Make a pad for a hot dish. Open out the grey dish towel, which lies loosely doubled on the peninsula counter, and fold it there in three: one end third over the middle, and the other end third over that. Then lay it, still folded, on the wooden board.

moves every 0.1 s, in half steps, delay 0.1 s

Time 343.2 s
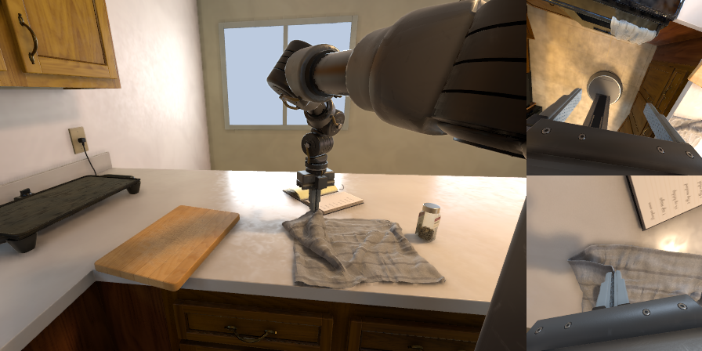C518 R539593438500600500595500531002e519493388 L449511253500600500509500600110e488424197

R569540516506528500500
R557536511504524501500
R549532509504520501500
R546530506506518500500
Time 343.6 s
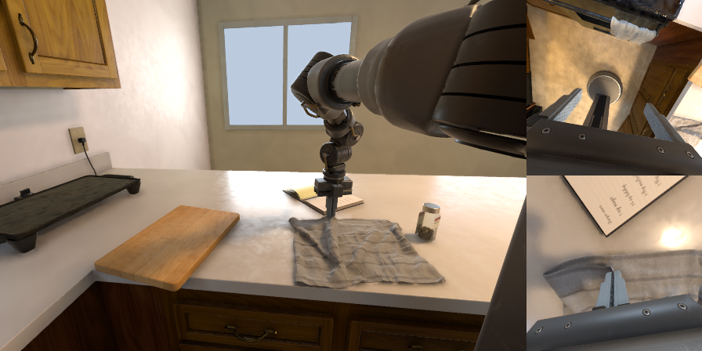C518 R554601441500600504599499511002e531498392 L449511253500600500509500600110e488424197

R529520504
hold
R500500500500500500500
hold
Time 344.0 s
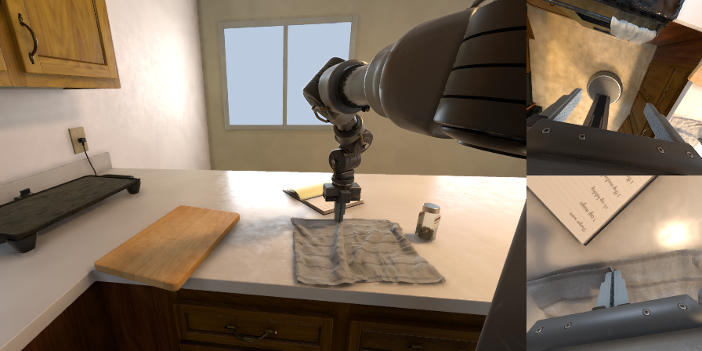C518 R562606442500600506600499502002e536500393 L449511253500600500509500600110e488424197

hold
hold
R501500499500500500515
hold
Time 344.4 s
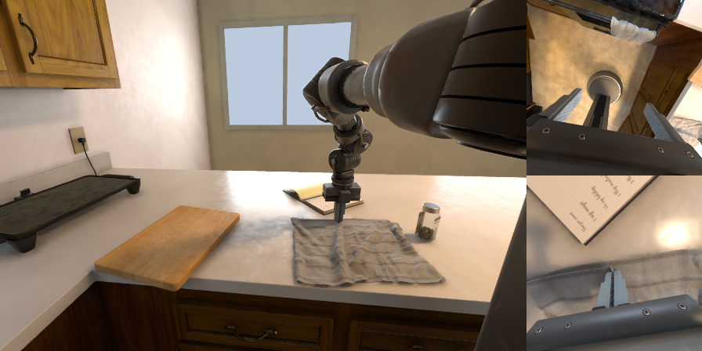C518 R562606442501600506600499502002e537500393 L449511253500600500509500600110e488424197

hold
hold
R504498501
R514496502
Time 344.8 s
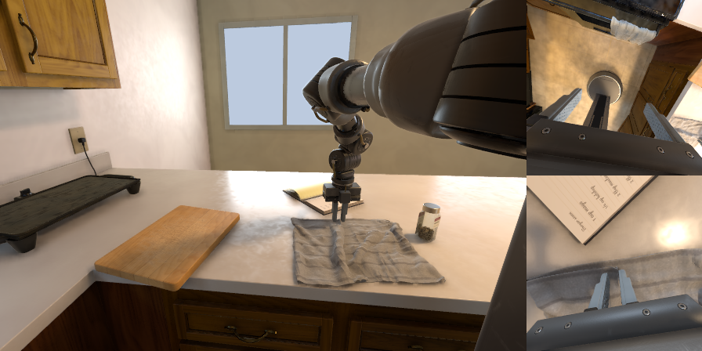C518 R562606442501600506600499502017e537500393 L449511253500600500509500600110e488424197

R523480502500492500512
R524450500501478499500
R535438500501466496500
R559452497501462493500
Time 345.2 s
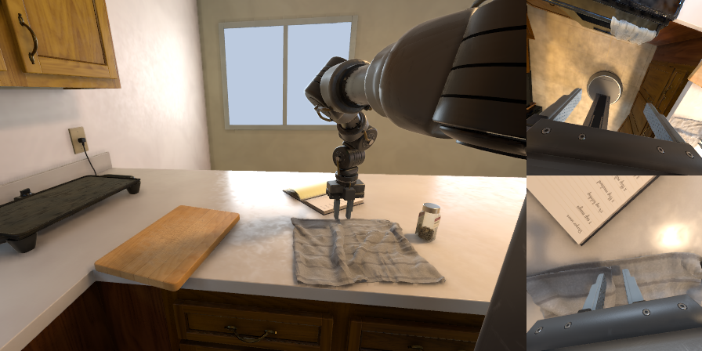C518 R565602443501600506600499508029e537499393 L449511253500600500509500600110e488424197

R585474495500460492503
R602488497500460492500
R606492499498460490500
R606494496495462488500
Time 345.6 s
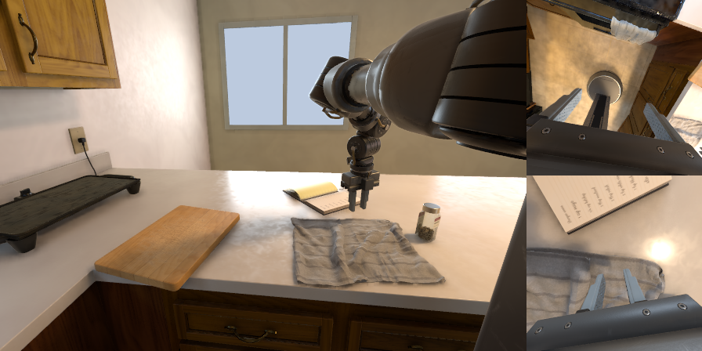C518 R579595442504600507594494533032e542500393 L448511253500600500509500600110e488424197

R599494495495464485503
R596494495493464483500
R578494497495470485500
R544496499
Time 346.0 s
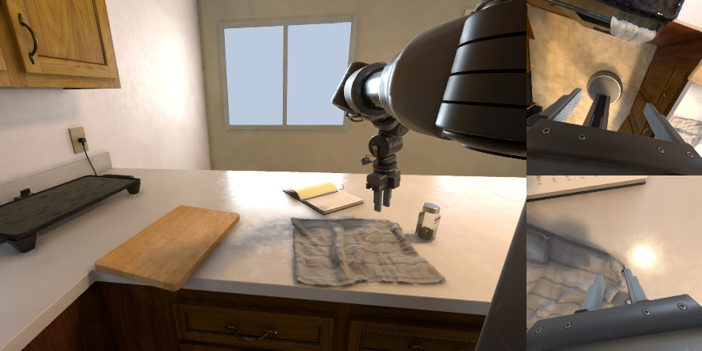C518 R599594441512599505582487556035e554502393 L449511253500600500509500600110e488424197

hold
R500500500
hold
R499502499500502503504
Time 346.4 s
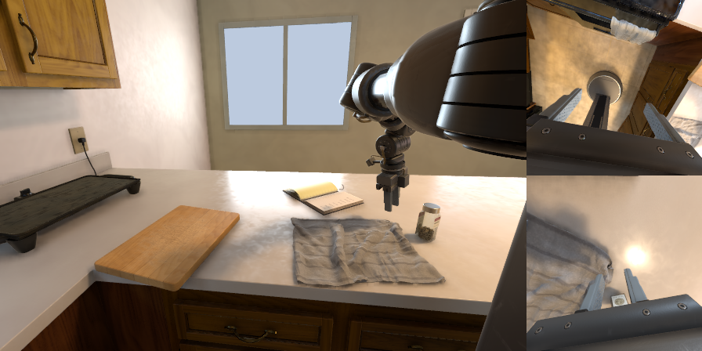C518 R604594441515599505577485562035e557502393 L449511253500600500509500600110e488424197

R501522501499510510500
R504544501500520518500
R507558504500524524500
R504558504500524524500
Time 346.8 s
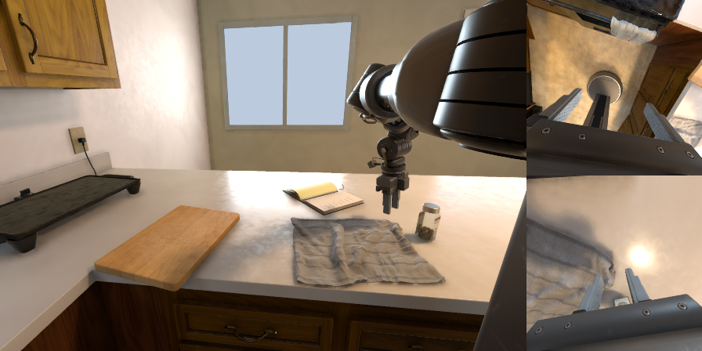C518 R604598441510599504582490557039e564504392 L448511253500600500509500600110e488424197

R503548503499516516500
R499536501
R497520500
R496508499501500501487
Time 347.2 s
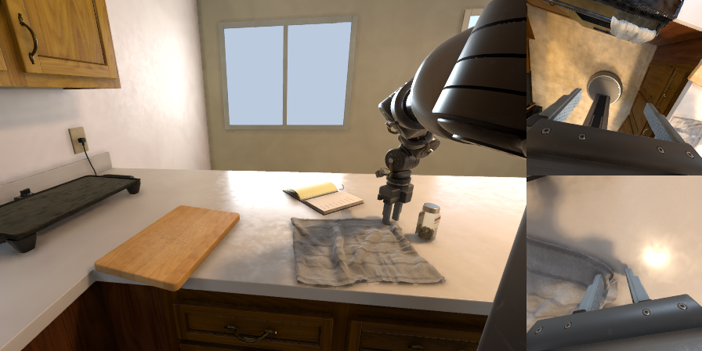C518 R605608441499600503588500547039e578511388 L449511253500600500509500600110e488424197

R496500496
R491500495500500500474
R487500494
R484500491500500500490
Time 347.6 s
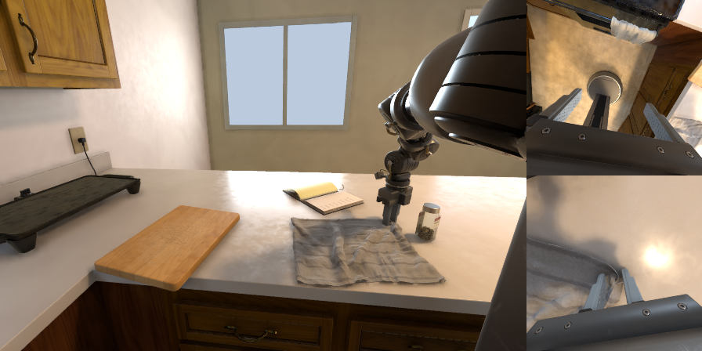C518 R604609441498600503588500547020e577511388 L449511253500600500509500600110e488424197

R485500489500500500493
R487500491500500500495
R491500495
R494496497
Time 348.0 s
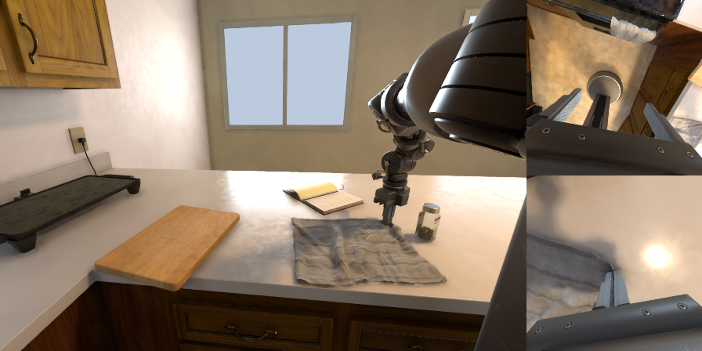C518 R601609439498600503588500547002e572508390 L448511253500600500509500600110e488424197

R488478492
R481458488
R482462490
R490482493
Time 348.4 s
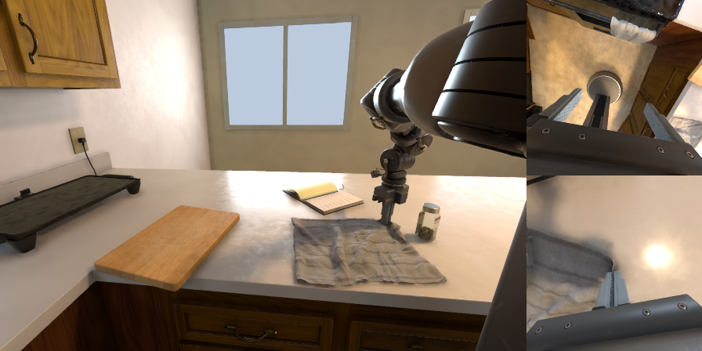C518 R599605438498600503588500547002e567505391 L449511253500600500509500600110e488424197

hold
R503500500
hold
R497476503500504494500
